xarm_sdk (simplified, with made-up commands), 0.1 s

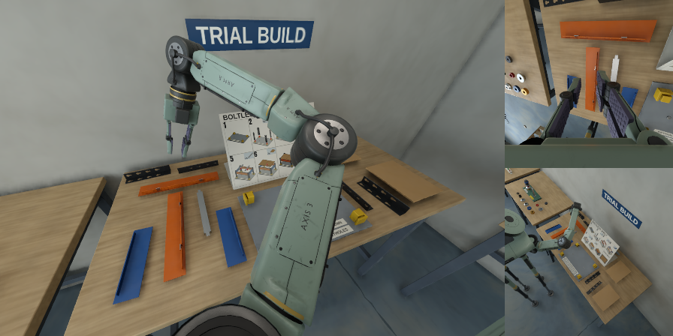R 726 39 230, 0 34 -94, 2 -94 -34, 26. Base. Head -20 39. Camera 236 -29 506, 73 -26 -63, -34 -94 0
arm.set_servo_cartesian([725.9, 39.3, 229.7, -160.1, -0.2, 1.0])
arm.set_gripper_position(186)
base.move(0.0, 0.0, 0.0)
head.move(-19.7, 39.0)

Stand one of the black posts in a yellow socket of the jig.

arm.set_servo_cartesian([746.6, 49.9, 207.7, -161.4, 4.3, -9.6])
base.move(0.1, 0.1, 0.0)
